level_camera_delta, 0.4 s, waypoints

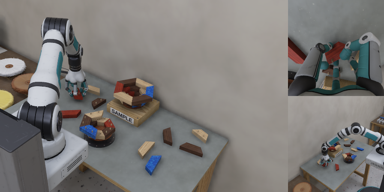R -282 1006 1416, 0 100 0, 92 0 40, 45, tips 0 -26 152, 26 -8 108, 19 27 150, -19 27 150, -25 -9 108. Base. Camera 1048, 5 58 82, 100 -8 0

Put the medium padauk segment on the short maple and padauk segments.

R585430406499474500485t500503499i500500500m499498499r500498499l500500500 B500500500
